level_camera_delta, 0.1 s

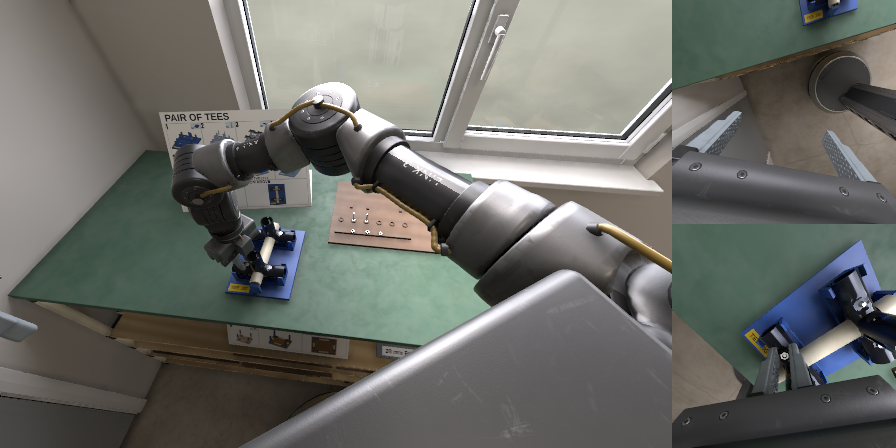R -230 576 350, 0 100 0, 50 0 86, 15. L -420 319 135, 0 100 0, 82 0 -57, 110. Base. Camera 652, 0 77 63, 100 0 0

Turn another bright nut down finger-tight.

R499499498500447500500 L500500500 B500500500
